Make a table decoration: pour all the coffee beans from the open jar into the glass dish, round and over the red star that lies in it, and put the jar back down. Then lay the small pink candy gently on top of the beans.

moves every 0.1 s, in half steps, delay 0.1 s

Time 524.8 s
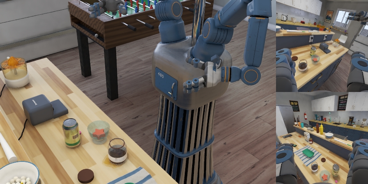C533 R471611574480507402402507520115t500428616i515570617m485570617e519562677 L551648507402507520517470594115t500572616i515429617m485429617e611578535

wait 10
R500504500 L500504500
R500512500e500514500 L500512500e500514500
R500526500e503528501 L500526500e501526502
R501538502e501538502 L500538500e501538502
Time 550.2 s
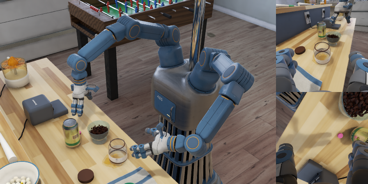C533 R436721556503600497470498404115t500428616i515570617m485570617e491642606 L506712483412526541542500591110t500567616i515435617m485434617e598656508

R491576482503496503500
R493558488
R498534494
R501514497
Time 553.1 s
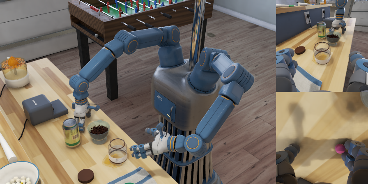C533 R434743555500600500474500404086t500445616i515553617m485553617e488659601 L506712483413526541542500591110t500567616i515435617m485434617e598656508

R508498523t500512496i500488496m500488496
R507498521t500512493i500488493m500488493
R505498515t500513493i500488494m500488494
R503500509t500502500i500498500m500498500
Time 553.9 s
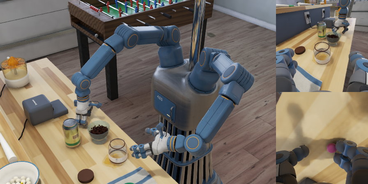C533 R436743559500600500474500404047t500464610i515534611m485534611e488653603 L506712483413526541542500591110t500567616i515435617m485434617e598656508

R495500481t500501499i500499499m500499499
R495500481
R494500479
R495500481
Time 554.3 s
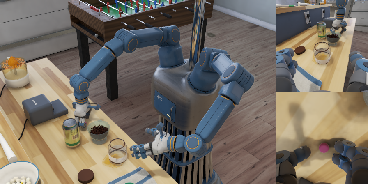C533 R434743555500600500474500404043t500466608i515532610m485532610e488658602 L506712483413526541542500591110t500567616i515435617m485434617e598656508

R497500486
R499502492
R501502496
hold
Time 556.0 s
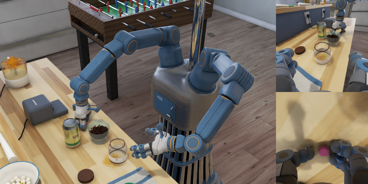C533 R434746555500600500474500404028t500475606i515526609m485526609e487660601 L506712483413526541542500591110t500567616i515435617m485434617e598656508

Rt500497502
R501504502t500497502
R500506500t500497502
Rt500496502
hold
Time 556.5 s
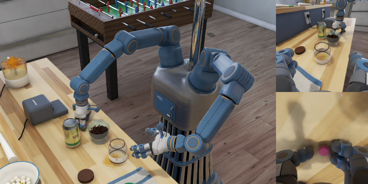C533 R434746555500600500474500404031t500473607i515527610m485527610e487660601 L506712483412526541542500591110t500567616i515435617m485434617e598656508

R501506502t500496502
Rt500496502
Rt500500502i500497500m500497500
R501504502t500503501i500495500m500495500
R501502502t500504501i500495500m500495500
Rt500504501i500495500m500495500
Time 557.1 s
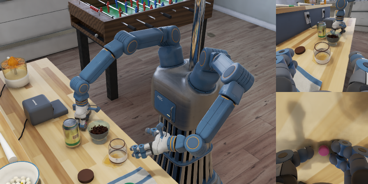C533 R434746555500600501474501404029t500474607i515525610m485525610e487660601 L506712483412526541542500591110t500567616i515435617m485434617e598656508

Rt500505501i500495500m500495500
Rt500505500i500495500m500495500
Rt500505500i500494500m500494500
Rt500505500i500494500m500494500
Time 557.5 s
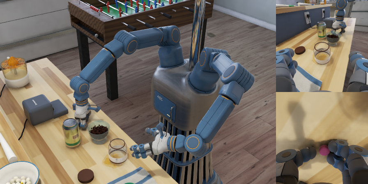C533 R434746556500600501474501404019t500479608i515520610m485520610e487660601 L506712483412526541542500591110t500567616i515435617m485434617e598656508

Rt500505500i500494499m500494499
Rt500501500i500495500m500493501
Ri500498499m500498499
Rt500502498i499497497m501498497
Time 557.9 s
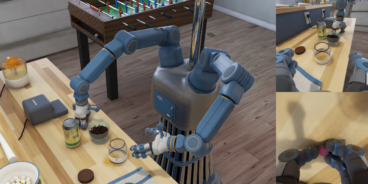C533 R434746556500600500474501404011t500482608i516516611m484515611e487660601 L506712483412526541542500591110t500567616i515435617m485434617e598656508

Rm501499497
Rt500504499i499497498m501498498
hold
Rt500503499
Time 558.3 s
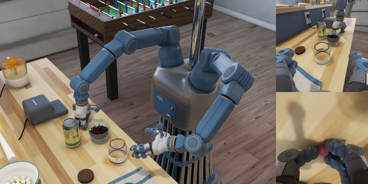C533 R434746556500600500474500404010t500482607i516515609m484515609e487660601 L506712483413526541542500591110t500567616i515435617m485434617e598656508

hold
hold
R500492500
R500478500
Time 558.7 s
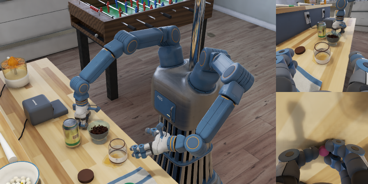C533 R434746556500600500474501404010t500483607i516515610m484515610e487660601 L506712483413526541542500591110t500567616i515435617m485434617e598656508

R502454499
R502432499498504501500
R503416497498510501500i497497498m502497498e518452504
R507408491498514501500
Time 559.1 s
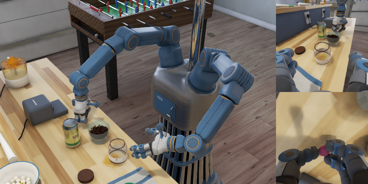C533 R434737555500600500472500404010t500483607i516515610m484515610e489653603 L506712483413526541542500591110t500567616i515435617m485434617e598656508

R519412476498516501500
R532424459498518501500
R545448441498518501500
R553470430499516503500
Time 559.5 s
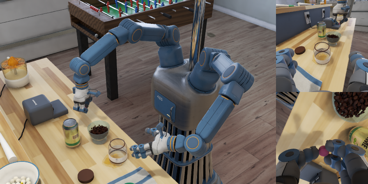C533 R438718550499600498461498408010t500483607i516515610m484515610e494645602 L506712483413526541542500591110t500567616i515435617m485434617e598656508

R556492427497516503500
R556506427496516501500
R548518438498514501500
R538530452498510501500m503497499
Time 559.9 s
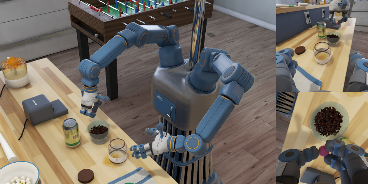C533 R451715534497600496450496414010t500483607i516515610m484515610e501649595 L506712483412526541542500591110t500567616i515435617m485434617e598656508

R521530471498506501500
R509524488
R502512499
R501504502
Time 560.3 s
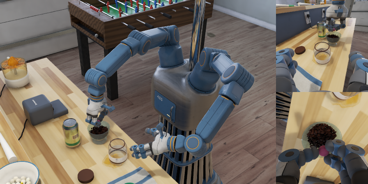C533 R456721527497600496445495416010t500483608i516515610m484515610e503655591 L506712483413526541542500591110t500567616i515435617m485434617e598656508

hold
hold
R500506500
R501516502
R501526502
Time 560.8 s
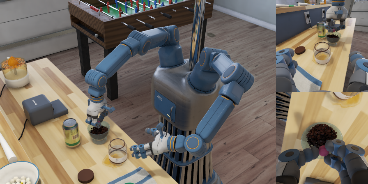C533 R456722527497600496445495416010t500483608i516515610m484515610e503656591 L506712483413526541542500591110t500567616i515435617m485434617e598656508

R500532500
R500528500
R500518500
R501508502
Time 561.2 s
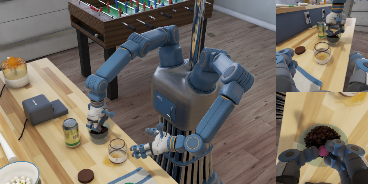C533 R456729527497600496445495416010t500483608i516515610m484515610e503658590 L506712483413526541542500591110t500567616i515435617m485434617e598656508

R501502502i499497498m501497498
hold
hold
hold
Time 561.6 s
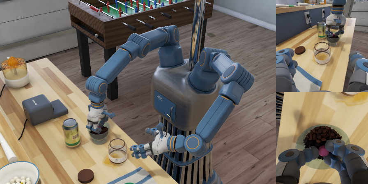C533 R456730527497600496445495416009t500483608i516515610m484515610e502659590 L506712483413526541542500591110t500567616i515435617m485434617e598656508

hold
Rt500499499i499501499m501501499
R500498500t500495500i499506500m501506500
Rt500493500i499508500m501509500
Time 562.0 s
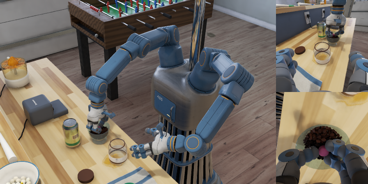C533 R456730527497600496445495416010t500482608i516515609m484515610e502659590 L506712483413526541542500591110t500567616i515435617m485434617e598656508

Rt500493501i499508500
hold
Rt500498500i500503500
Rt500499500i500501500m500501500
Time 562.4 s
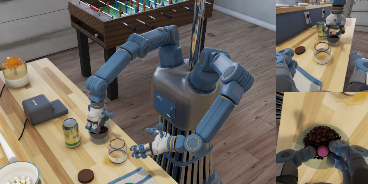C533 R456730527497600496445495416024t500476608i515522609m485522610e502659590 L506712483413526541542500591110t500567616i515435617m485434617e598656508

hold
hold
R503498501
R503496501
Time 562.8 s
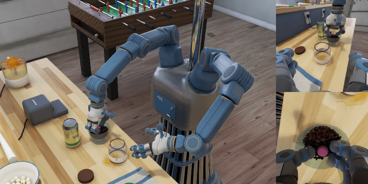C533 R456730527497600496445495416025t500476608i515523609m485523610e502659590 L506712483413526541542500591110t500567616i515435617m485434617e598656508

R500496500
hold
hold
hold
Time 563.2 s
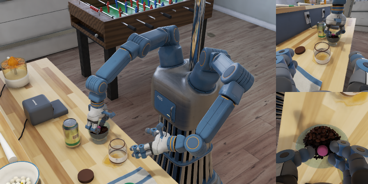C533 R456729527497600496445495416025t500475608i515523609m485523610e502659590 L506712483413526541542500591110t500567616i515435617m485434617e598656508

hold
hold
R500486500
R501470502
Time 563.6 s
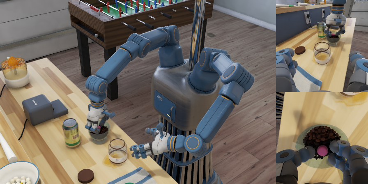C533 R456729527497600496445495416025t500475608i515523609m485523610e502659590 L506712483413526541542500591110t500567616i515435617m485434617e598656508

R504446505494500502500
R507428508489500506500
R512426515483500512500e542394527
R515434524478500516500e550384539
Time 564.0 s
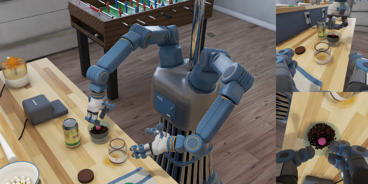C533 R457717528494599490446488417025t500475608i515523609m485523610e505648593 L506712483413526541542500591110t500567616i515435617m485434617e598656508

R523438534473500518500e551380558
R529442545471500519500e549384572
R533452552473500518500e546402575
R533458550474500518500
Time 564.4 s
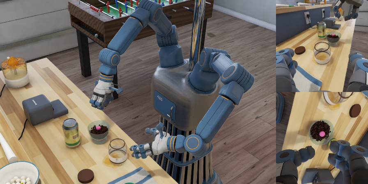C533 R462703536480593469449463422025t500475608i515523609m485523610e516622605 L506712483413526541542500591110t500567616i515435617m485434617e597656508

R528468541481500513500
R518478527489500506500
R509490514
R502498506
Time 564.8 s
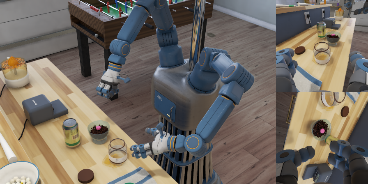C533 R467697544473586458453450428025t500475608i515523609m485523610e522609618 L506712483413526541542500591110t500567616i515435617m485434617e598656508

hold
hold
hold
hold
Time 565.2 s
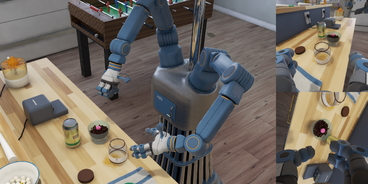C533 R467697544473587458453450427025t500475608i515523609m485523610e522609619 L506712483413526541542500591110t500567616i515435617m485434617e598656508

hold
hold
hold
hold
